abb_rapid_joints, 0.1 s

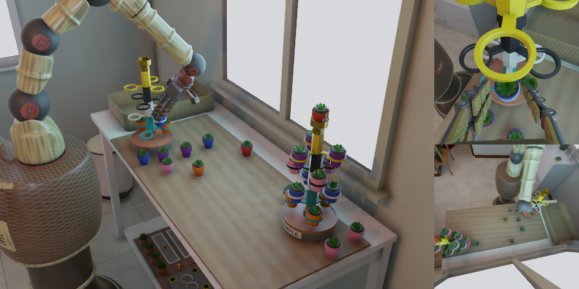R joints 33 19 25 95 31 67 -147, 495 -142 195, -4 58 -81, 100 9 1, 60. Torso joints 236. Base. Camera -667 -1322 992, 68 53 -50, 61 -79 -2
MoveAbsJ [32.6,19.5,24.7,95.2,30.5,67.1,-146.5], vmax, fine, tool0;
g_MoveTo 59.6;
Set_torso [236.1];
Set_base [0.0,0.0,0.0];

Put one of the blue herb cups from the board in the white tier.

MoveAbsJ [33.8,16.8,23.6,95.7,28.2,64.3,-140.2], vmax, fine, tool0;
Set_base [0.1,0.1,0.0];
